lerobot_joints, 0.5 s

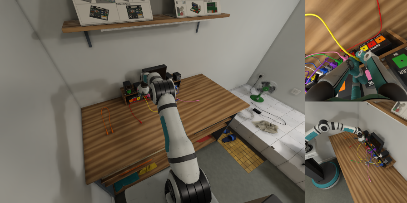R joints 9 56 61 6 44 -17, 830 -107 127, 33 2 -94, 94 7 33, 22, tips 0 28 100, 12 -5 149, 14 9 148, -8 11 147, -9 -3 147. Torso joints 683. Base. Camera 20 152 835, 67 -30 -68, -41 -91 0
{"j1.pos": 9.4, "j2.pos": 56.2, "j3.pos": 60.6, "j4.pos": 6.2, "j5.pos": 44.3, "j6.pos": -17.2, "grip.pos": 14, "thumb_x.pos": 0.0, "thumb_y.pos": 28.1, "thumb_z.pos": 100.2, "index_x.pos": 11.7, "index_y.pos": -4.7, "index_z.pos": 148.6, "middle_x.pos": 13.6, "middle_y.pos": 8.8, "middle_z.pos": 148.1, "ring_x.pos": -7.7, "ring_y.pos": 10.9, "ring_z.pos": 146.6, "little_x.pos": -9.1, "little_y.pos": -3.4, "little_z.pos": 147.1, "t1.pos": 683.0, "forward.pos": 0.0, "left.pos": 0.0, "turn_left.pos": 0.0}

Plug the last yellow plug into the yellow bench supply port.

{"j1.pos": 9.1, "j2.pos": 57.1, "j3.pos": 59.2, "j4.pos": 5.3, "j5.pos": 43.7, "j6.pos": -14.3, "grip.pos": 5, "thumb_x.pos": 0.0, "thumb_y.pos": 28.0, "thumb_z.pos": 99.6, "index_x.pos": 4.6, "index_y.pos": -0.3, "index_z.pos": 144.5, "middle_x.pos": 6.5, "middle_y.pos": 5.5, "middle_z.pos": 145.0, "ring_x.pos": 0.1, "ring_y.pos": 7.4, "ring_z.pos": 142.5, "little_x.pos": -3.2, "little_y.pos": -1.0, "little_z.pos": 143.6, "t1.pos": 683.0, "forward.pos": 0.0, "left.pos": -0.2, "turn_left.pos": 0.0}
